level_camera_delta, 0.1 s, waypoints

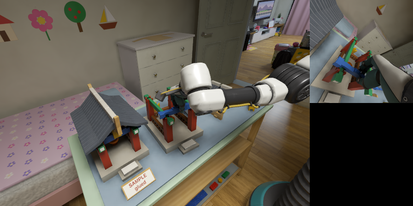R 75 360 500, 14 98 15, -34 -10 94, 7, tips 14 33 125, 24 55 125, 6 56 125, -10 43 56, -22 42 51. Base. Camera 545, -4 55 84, 100 7 0

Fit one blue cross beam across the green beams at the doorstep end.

R501508500500500500493t506526491i498489495m500486492r500500500l500500500 B500499500
